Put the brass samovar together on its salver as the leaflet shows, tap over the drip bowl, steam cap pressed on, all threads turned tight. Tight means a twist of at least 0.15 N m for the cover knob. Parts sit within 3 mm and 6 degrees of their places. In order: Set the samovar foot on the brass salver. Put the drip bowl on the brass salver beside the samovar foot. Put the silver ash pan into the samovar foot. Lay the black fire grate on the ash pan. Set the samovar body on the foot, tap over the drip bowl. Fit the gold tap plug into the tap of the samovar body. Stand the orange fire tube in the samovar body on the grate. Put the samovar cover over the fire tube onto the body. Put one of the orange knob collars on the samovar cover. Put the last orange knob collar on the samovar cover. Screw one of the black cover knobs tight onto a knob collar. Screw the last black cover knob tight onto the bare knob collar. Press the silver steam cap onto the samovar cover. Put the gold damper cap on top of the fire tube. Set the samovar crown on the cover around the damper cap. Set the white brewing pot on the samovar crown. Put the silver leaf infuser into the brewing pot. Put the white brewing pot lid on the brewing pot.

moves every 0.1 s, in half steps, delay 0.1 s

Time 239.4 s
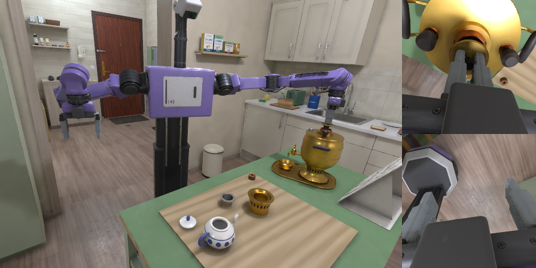C520 R395577433500600500406500466094e348554496 L663567503500600500451500413013e604526562

hold
hold
L500512500
L500524500
L500530500
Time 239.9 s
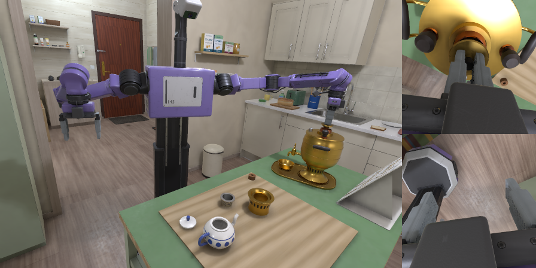C520 R395577433500600500406500466094e348554496 L663568503500600500451500413013e604527562

L500524498
hold
L498506500
hold
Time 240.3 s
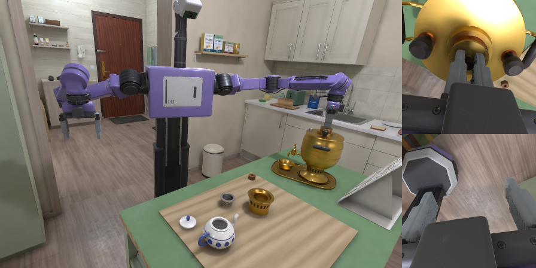C520 R395577433500600500406500466094e348554496 L663572503500600500451500413013e604527562

hold
L500498500
L500498500500500500515
hold
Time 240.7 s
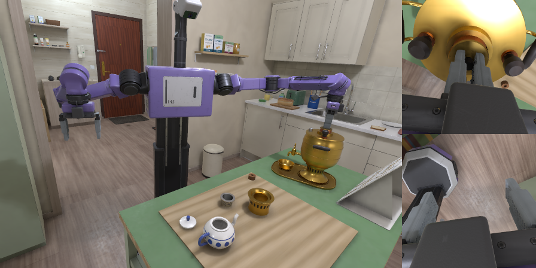C520 R395577433500600500406500466094e348554496 L663572503500600500451500413015e604527562

hold
L500500500
L500498500
L500484500
L500466500
